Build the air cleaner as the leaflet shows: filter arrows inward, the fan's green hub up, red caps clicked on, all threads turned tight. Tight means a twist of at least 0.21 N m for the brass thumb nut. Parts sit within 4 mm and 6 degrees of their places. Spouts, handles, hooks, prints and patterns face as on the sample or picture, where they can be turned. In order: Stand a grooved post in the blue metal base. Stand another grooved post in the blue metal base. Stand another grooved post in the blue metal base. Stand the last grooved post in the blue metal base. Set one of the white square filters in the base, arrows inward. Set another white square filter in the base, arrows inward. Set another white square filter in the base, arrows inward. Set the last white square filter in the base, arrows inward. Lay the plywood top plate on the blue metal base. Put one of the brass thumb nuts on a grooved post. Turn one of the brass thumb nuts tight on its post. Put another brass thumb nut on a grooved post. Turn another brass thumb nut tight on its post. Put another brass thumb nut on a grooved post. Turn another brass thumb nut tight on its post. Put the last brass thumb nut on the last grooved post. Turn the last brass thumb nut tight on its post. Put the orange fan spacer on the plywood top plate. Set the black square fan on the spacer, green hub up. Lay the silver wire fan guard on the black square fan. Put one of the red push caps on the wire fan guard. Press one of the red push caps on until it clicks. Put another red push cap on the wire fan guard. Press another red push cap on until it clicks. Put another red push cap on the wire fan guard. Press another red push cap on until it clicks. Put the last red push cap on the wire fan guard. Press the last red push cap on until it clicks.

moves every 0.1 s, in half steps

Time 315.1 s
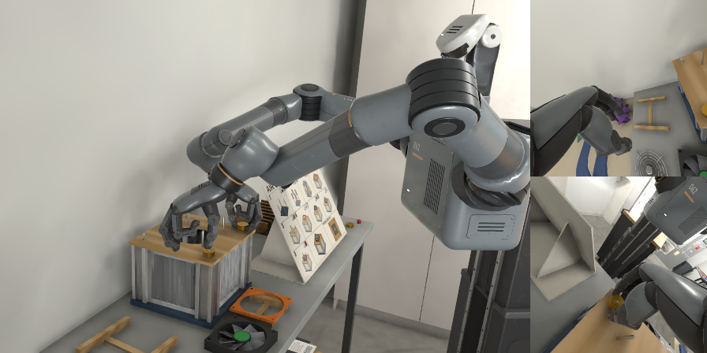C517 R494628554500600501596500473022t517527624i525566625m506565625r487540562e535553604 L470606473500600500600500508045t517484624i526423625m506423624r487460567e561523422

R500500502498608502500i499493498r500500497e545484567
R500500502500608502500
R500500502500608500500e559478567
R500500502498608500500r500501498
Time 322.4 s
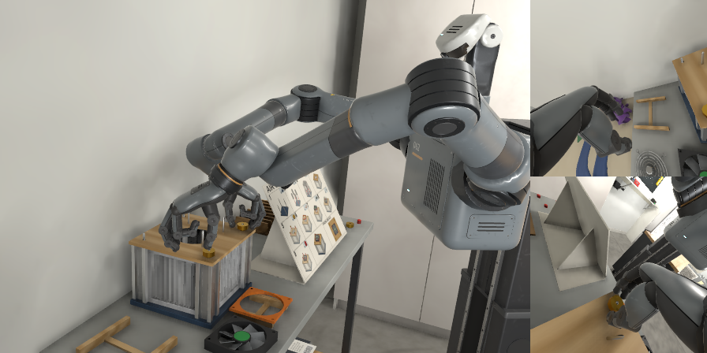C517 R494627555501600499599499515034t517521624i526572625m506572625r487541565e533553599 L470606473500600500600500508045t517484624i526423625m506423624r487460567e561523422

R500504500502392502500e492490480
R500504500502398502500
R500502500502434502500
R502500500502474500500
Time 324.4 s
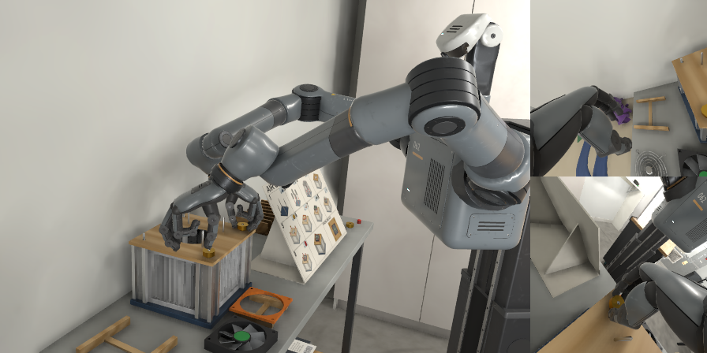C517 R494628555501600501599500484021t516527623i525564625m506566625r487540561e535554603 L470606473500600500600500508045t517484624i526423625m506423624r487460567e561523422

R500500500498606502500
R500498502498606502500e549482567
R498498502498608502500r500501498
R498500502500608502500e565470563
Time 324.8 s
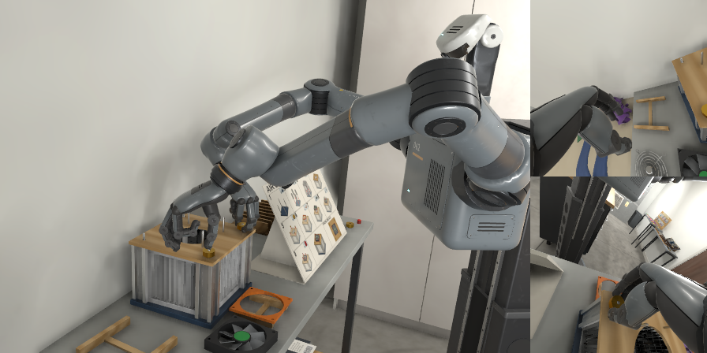C517 R495628554500600501557500418021t517527623i525565625m506566625r487541559e546550617 L470606473500600500600500508045t517484624i526423625m506423624r487460567e561523422

R498500502500606502500
R498500502500598502500m500493497r500501499
R498500504500590502500e559466535
R498498504498570502500 L498500502
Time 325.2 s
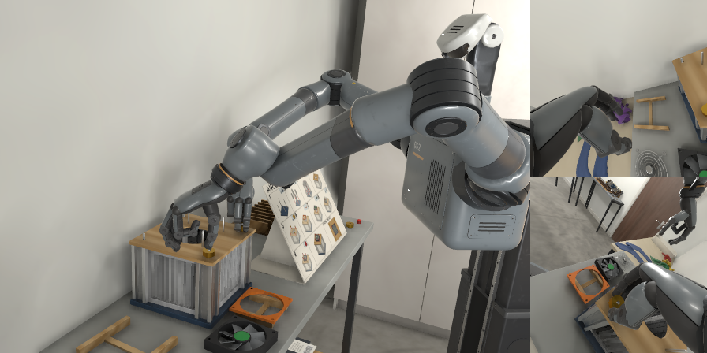C517 R495628554501600501494501400021t517528623i525565625m506566625r487542558e558543627 L470606473500600500600500508045t517484624i526423625m506423624r487460567e561523422

R500498504498536502500
hold
hold
L500500502
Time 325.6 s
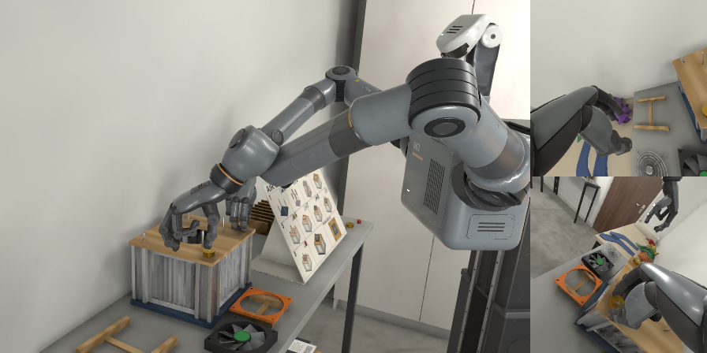C517 R495628554501600500470500405021t517528623i525565625m506566625r487542557e561542628 L470606473500600500600500508045t517484624i526423625m506423624r487460567e561523422

Rt500506499i500495499m500496499
R500498504502496502500t500501500i500499500m500499500
R498496504502476502500t500499500i500501500m500501500
R498496506502440502500t500498500i500501500m500501500
R498496502502410500500i500501499m500502499 L500500500
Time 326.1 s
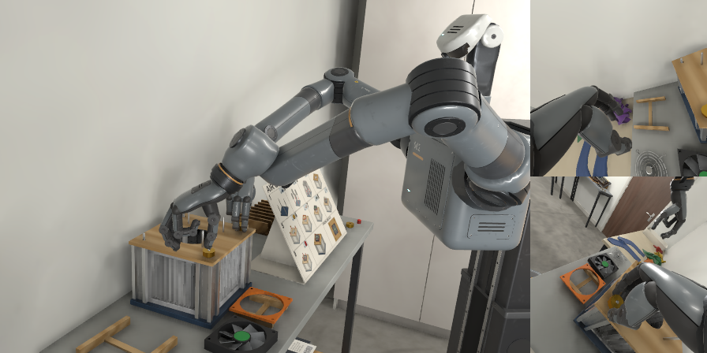C517 R495628555500600501489501401025t517526623i525568626m506568626r487542557e559544627 L470606473500600500600500508045t517484624i526423625m506423624r487460567e561523422

R500498500500394500500t500497500i500501499m500502499
R500498500500390500500t500495500i501505499m500505499r500499503
R502498500500390500500t500496500m500504500r500499505
R502500500502390500500m500502500r500498506e439520433
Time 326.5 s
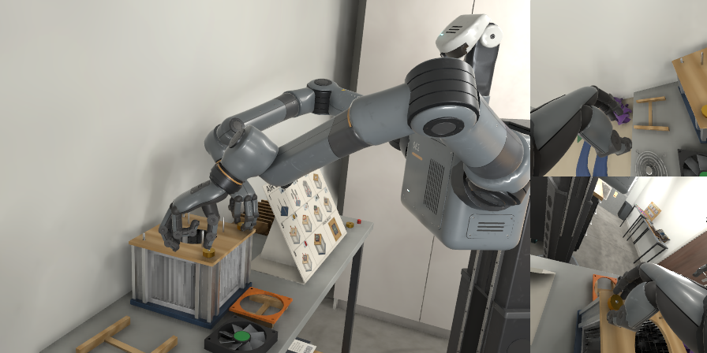C517 R494627555500600500563500422033t517522623i526572625m506572625r487541560e545552617 L470606473500600500600500508045t517484624i526423625m506423624r487460567e561523422

R502502500502390500500i500501500r500499506
R500500498502390500500i500499500e451508429
R498500498502390500500r500500503e461498433
R498500500502390500500
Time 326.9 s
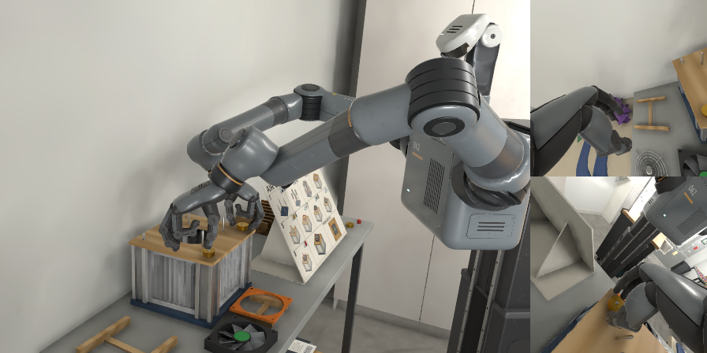C517 R494627555500600499600500492035t517521623i526573625m506572625r487540566e535553603 L470606473500600500600500508045t517484624i526423625m506423624r487460567e561523422

R500502500502390500500e481500460 L502500500
R502504500502392500500
R502504500502392502500e496492488
R502502500502408502500
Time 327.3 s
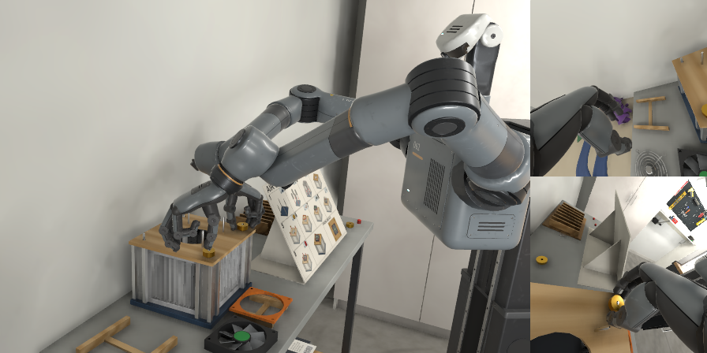C517 R494628554501600499581500559034t517521623i526572625m506572625r487540566e533553597 L470606473500600500600500508045t517484624i526423625m506423624r487460567e561523422

R500500500502448500500
hold
hold
hold
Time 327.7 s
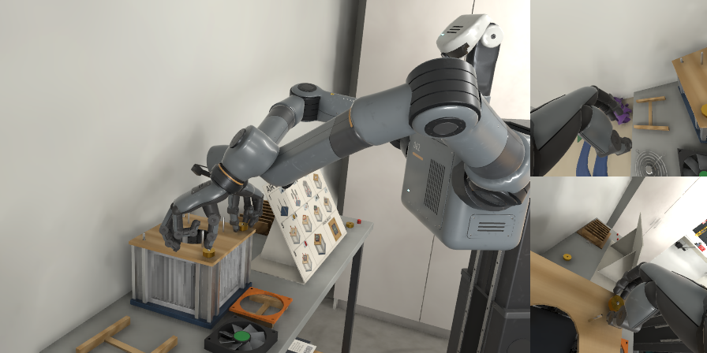C517 R494628555501600500557499582034t517521623i526572625m506572625r487540566e533553597 L470606473500600500600500508045t517484624i526423625m506423624r487460567e561523422

hold
Rt500504500i500495500m500495500
R502500500500502502500t500505500
Ri499494500m500495500
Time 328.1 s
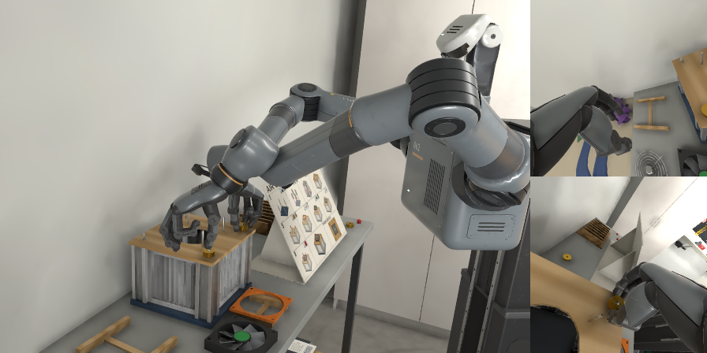C517 R494628554500600500558500581027t517524624i525568625m506568625r487540566e533553598 L470606473500600500600500508045t517484624i526423625m506423624r487460567e561523422

R500500500500502500500t500504500i499494500m500495500
Rt500499500i499494500m500495500
R500500500500502500500i500499500m500495500
R500500500500502500500t501507499i500496499m500497499
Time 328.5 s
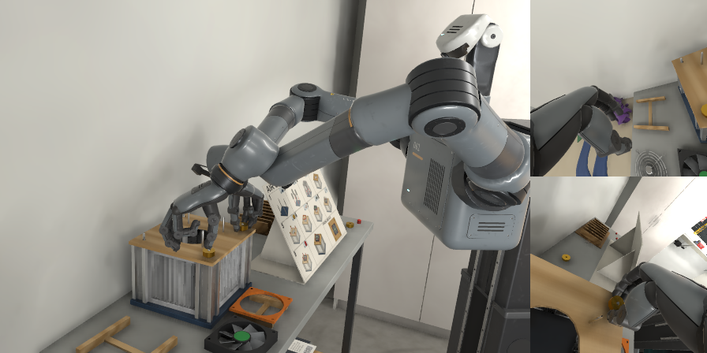C517 R494628555500600500559500581025t517524624i525565625m506564625r487540566e533553598 L470606473500600500600500508045t517484624i526423625m506423624r487460567e561523422

R500500500500510500500t502521494i499490496m500493496r500500498
R500500500500542500500t503531489i499485495m500488494r500500497
R500500500500578500500t503524492i499489496m500490495e500504500
R500500502500598500500t503524492i499487496m500489495r500500497
